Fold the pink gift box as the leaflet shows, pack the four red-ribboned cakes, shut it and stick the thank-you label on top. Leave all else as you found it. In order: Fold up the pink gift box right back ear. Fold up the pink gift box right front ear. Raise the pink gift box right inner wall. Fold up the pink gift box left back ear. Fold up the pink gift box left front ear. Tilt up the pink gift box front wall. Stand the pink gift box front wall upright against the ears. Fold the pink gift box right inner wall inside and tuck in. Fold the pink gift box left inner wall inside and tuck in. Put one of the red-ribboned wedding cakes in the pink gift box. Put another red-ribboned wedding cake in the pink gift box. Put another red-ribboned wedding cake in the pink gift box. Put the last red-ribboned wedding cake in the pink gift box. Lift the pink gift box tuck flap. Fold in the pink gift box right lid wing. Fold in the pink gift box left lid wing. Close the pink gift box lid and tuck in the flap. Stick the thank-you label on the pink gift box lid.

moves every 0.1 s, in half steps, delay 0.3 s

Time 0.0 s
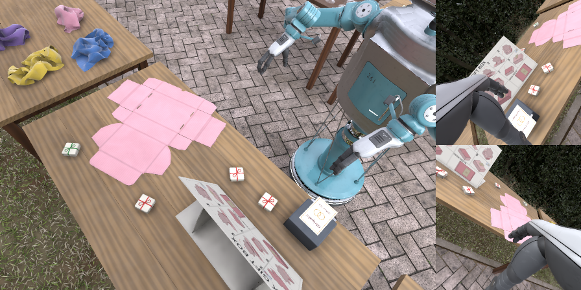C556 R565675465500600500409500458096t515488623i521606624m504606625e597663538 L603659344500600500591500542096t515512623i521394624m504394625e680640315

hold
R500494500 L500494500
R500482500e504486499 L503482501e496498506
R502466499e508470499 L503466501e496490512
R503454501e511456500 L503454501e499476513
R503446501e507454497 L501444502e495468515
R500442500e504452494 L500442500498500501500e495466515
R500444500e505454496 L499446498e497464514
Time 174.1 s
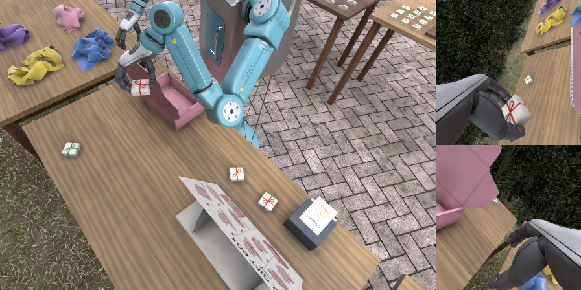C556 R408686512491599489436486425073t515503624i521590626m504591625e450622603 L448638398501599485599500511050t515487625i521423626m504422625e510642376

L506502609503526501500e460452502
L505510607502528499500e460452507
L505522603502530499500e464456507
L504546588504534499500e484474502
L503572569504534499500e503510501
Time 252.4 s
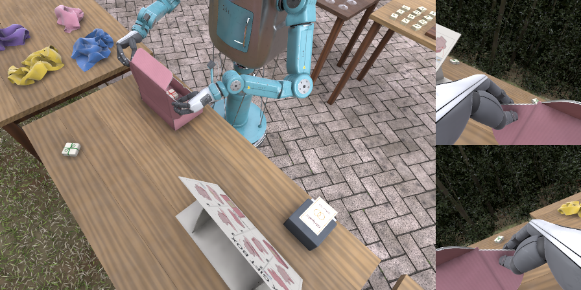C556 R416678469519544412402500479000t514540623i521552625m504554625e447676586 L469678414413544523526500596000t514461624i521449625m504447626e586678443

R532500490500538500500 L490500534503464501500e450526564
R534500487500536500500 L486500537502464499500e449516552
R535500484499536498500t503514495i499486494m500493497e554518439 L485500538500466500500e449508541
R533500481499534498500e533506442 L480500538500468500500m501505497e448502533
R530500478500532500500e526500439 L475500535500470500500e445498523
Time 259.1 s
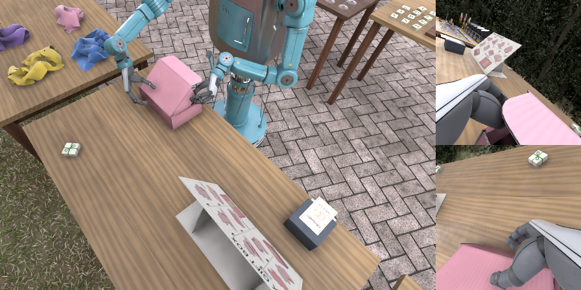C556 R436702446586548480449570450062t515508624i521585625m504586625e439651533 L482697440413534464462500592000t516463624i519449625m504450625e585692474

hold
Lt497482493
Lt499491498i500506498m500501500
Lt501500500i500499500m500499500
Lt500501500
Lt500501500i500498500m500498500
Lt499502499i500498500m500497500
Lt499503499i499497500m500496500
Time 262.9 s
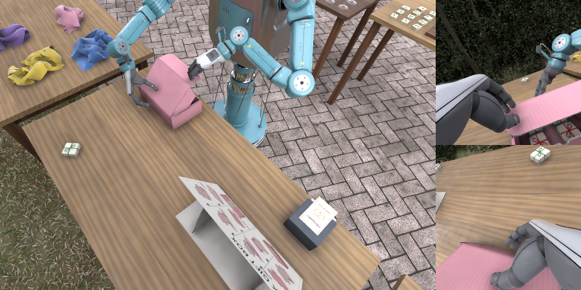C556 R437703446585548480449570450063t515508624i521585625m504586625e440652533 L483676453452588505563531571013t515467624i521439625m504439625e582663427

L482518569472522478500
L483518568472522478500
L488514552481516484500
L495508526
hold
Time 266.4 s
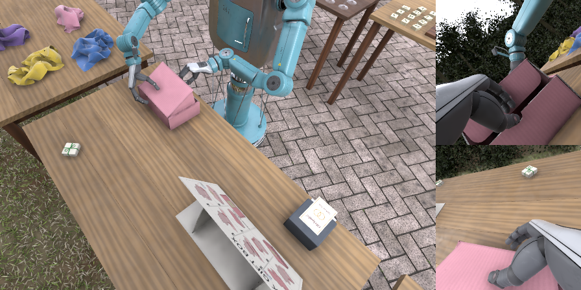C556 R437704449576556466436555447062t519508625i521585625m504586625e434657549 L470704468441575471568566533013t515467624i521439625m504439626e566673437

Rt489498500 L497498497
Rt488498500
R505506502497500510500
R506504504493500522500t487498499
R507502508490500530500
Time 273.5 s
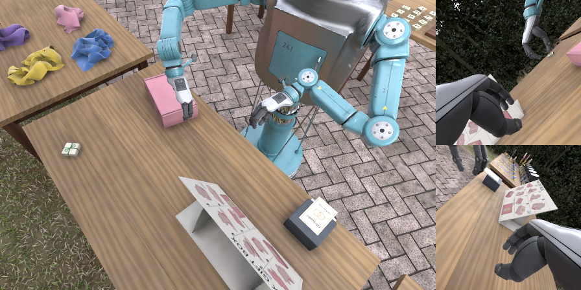C556 R481683406497600499536500407031t515524624i521570625m504570625e471631503 L547683394462588473572547551031t515476624i522430625m504431625e633658371

B505565516
B505562515
B505558514
B504554513
B504549512
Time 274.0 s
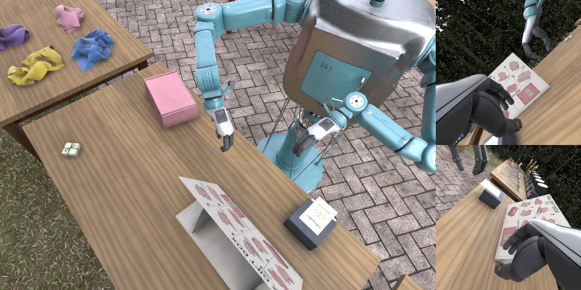C556 R514683374497600499541500409031t515524624i521570625m504570625e499631470 L581683366463588471569547555031t515476624i522430625m504431625e669658348

B504543510
B503537509
B502531508
B502525506
B502518504
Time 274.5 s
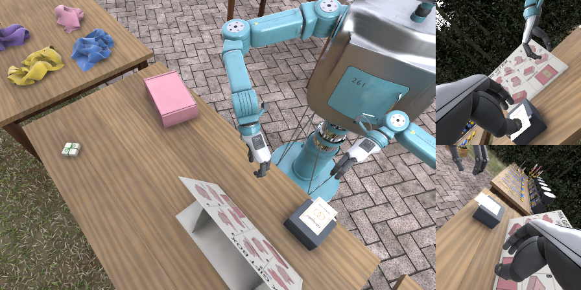C556 R540683352497600499546500411031t515524624i521570625m504570625e521631446 L607683347465588469567547558031t515476624i522430625m504431625e697658333

B501510502
hold
hold
hold
hold
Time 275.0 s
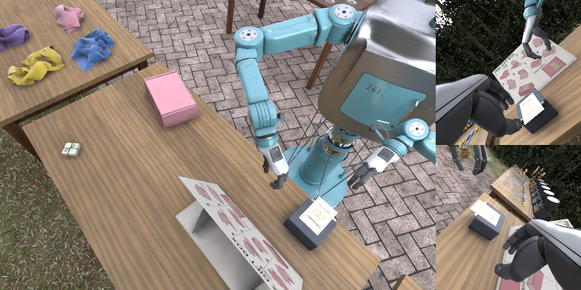C556 R550683344497600499547500412031t515524624i521570625m504570625e531631436 L617683340465588469566547559031t515476624i522430625m504431625e709658326

hold
hold
L497504499499500503500
L493522494491500510500
L489544489482500520500
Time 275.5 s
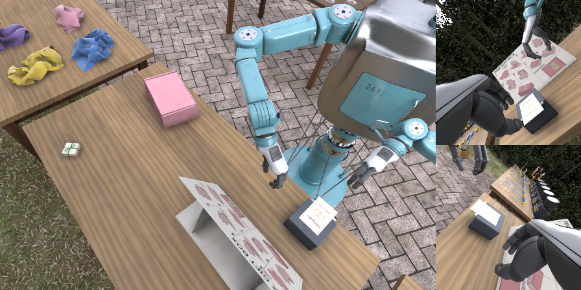C556 R550683344497600498547500412031t515524624i521570625m504570625e531631436 L617683341465588469566547559031t515476624i522430625m504431625e709658326

L487556488476500526500
L487558488475502529500e517536528
L485558489475502529500e508532527
L484558487475502529500e498532529
L482554488476502526500
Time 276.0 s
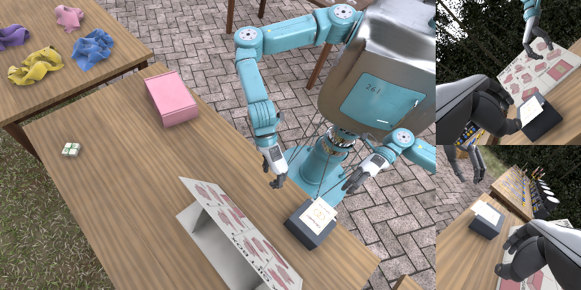C556 R550683344497600499547500412031t515524624i521570625m504570625e531631436 L614692338453578458557563552031t515476624i522430625m504430625e712664330

L482550486477502524500
L476534481485502517500
L474520478
L471508475
L474506476
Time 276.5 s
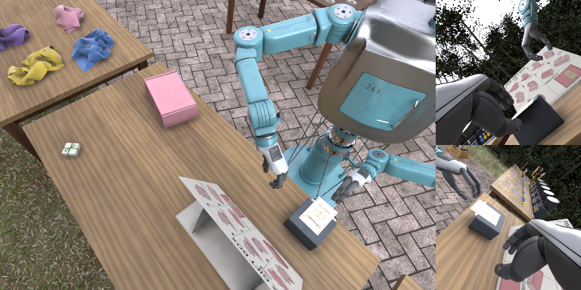C556 R550683344497600499547500412031t515524624i521570625m504570625e531631436 L609705334437554445541584536031t515476624i522430625m504430625e710672338

L482502486
L493500494
hold
Lt500498500i500501500m500503500
Lt500495500i500504500m500505500
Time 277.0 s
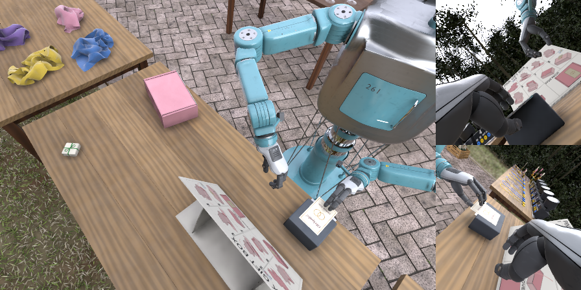C556 R550683344497600499547500412031t515524624i521570625m504570625e531631436 L603707329436553444540585535031t515476624i522430625m504430625e705673339

Lm500505500
Lt500496500i500504500m500505500
Lt500497500i500504500m500505500
Lt500497500i500504500m500505500
Lt500497500i500504500m500505500
Lt500496500i500504500m500505500
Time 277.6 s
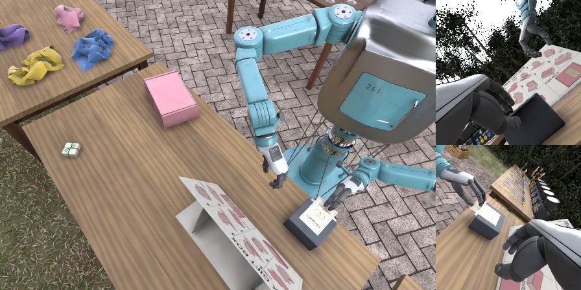C556 R550683344497600498547500412031t515524624i521570625m504570625e531631436 L603707329436553444540585535021t515471624i521434625m504436625e705673338

Lt500496500i500504500m500505500
Lt500496500i500504500m500505500
Lt500496500i500504500m500505500
Lt500496500i500504500m500500499
Lt500496500i500504500m500500499
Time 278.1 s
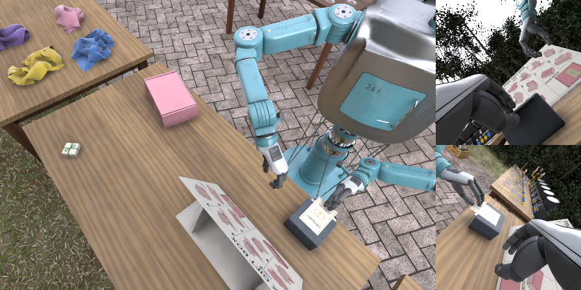C556 R550683344497600498547500412031t515524624i521570625m504570625e531631436 L603707329436553444540585535009t515466624i521441625m504444625e705673338

Lt500495500i500505500
Lt500495500i500501500
Lt500496498i499503498m501502499
Lt501490496i499506497m501504498
Lt501485494i499510496m501506498
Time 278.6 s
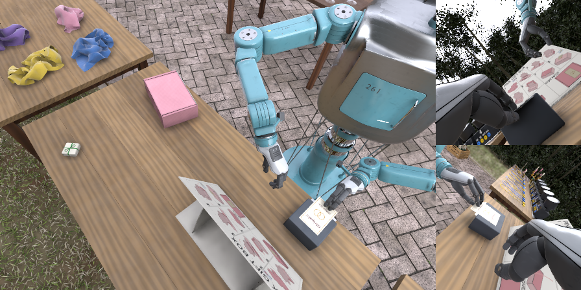C556 R550683344497600498547500412031t515524624i521570625m504570625e531631436 L603707329436553444540585535003t515463625i522446626m504445625e705673338

Lt501485494
hold
Li499509496m500505497
hold
Lm500506497
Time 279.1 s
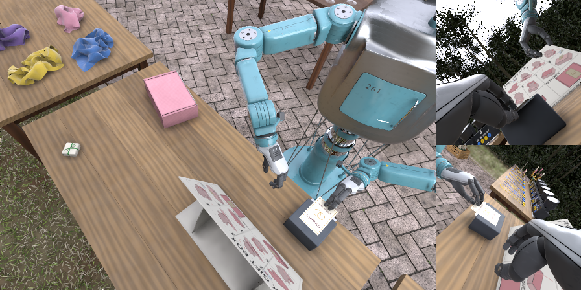C556 R550683344497600498547500412031t515524624i521570625m504570625e531631436 L603706329436552444540585534000t516460624i521447625m505446625e705673338

Lt501488496
L501498502
L504488505
L507476506e506490489
L507468508e508486486
L507458506e509486486
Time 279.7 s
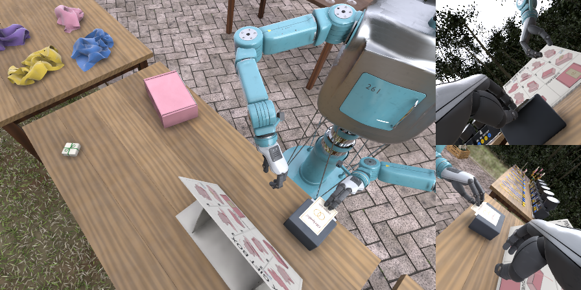C556 R550683344497600498547500412031t515524624i521570625m504570625e531631436 L603706329436552444540585534000t516459624i521447625m505446625e705673338

L503452503e509486486
L503448501e509484484
L503448501
L507446506
L512440510
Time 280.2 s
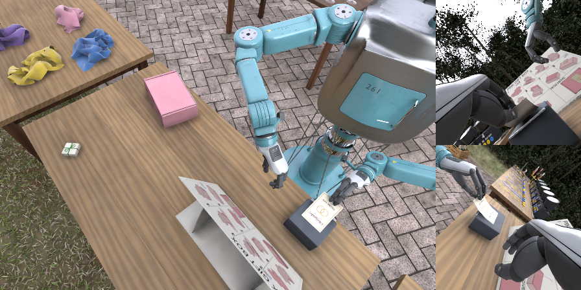C556 R550683344497600498547500412031t515524624i521570625m504570625e531631436 L604697330436553444540585535000t516458623i521448625m505447624e708670335

L516436513e511482485
L517434517e509480484
L516448513
hold
L503494501
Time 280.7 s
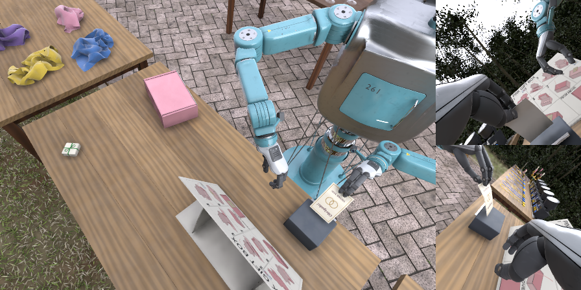C556 R550683344497600498547500412031t515524624i521570625m504570625e531631436 L607682332436553444540585535000t516458623i521448625m505447624e710666332

hold
hold
hold
L498500501
hold
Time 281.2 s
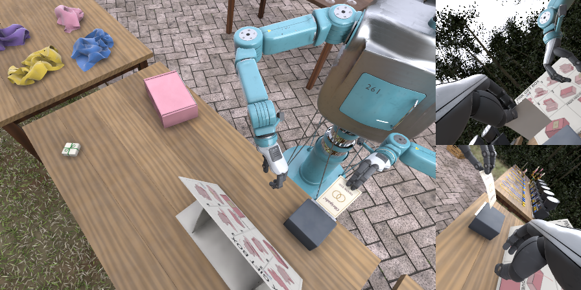C556 R550683344497600499547500412031t515524624i521570625m504570625e531631436 L609675334436553444540585535000t516458623i521448625m505447624e711664330

L498500501
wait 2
B500499500
B500495497
B501488491
B502479484
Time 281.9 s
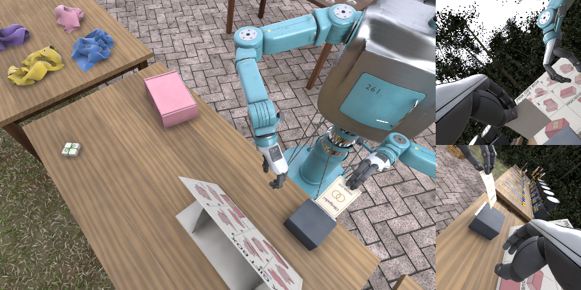C556 R550683344497600498547500412031t515524624i521570625m504570625e531631436 L608675334436553444540585535000t516458623i521448625m505447624e711664330

B502470478
B502461472
B502454467
B502448462
B503443458
